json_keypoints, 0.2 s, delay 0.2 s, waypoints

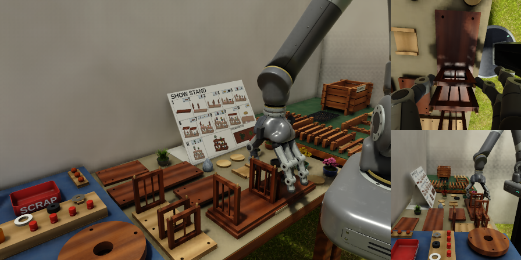R 371 -100 105, 0 0 -100, -97 22 0, 87, tips 0 -58 176, 30 95 176, 0 52 178, -30 95 176. Base. Camera 61 625 524, 60 -72 -35, -78 -63 -3
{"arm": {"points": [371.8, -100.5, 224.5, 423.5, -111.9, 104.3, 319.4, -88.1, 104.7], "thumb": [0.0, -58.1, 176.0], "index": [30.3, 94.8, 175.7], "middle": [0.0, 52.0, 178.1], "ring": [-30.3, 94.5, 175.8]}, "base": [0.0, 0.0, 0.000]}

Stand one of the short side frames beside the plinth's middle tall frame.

{"arm": {"points": [371.5, -100.2, 223.4, 426.7, -112.2, 103.3, 316.0, -87.6, 103.5], "thumb": [0.0, -61.8, 176.0], "index": [30.3, 96.8, 174.7], "middle": [0.0, 54.9, 177.9], "ring": [-30.3, 96.5, 174.8]}}
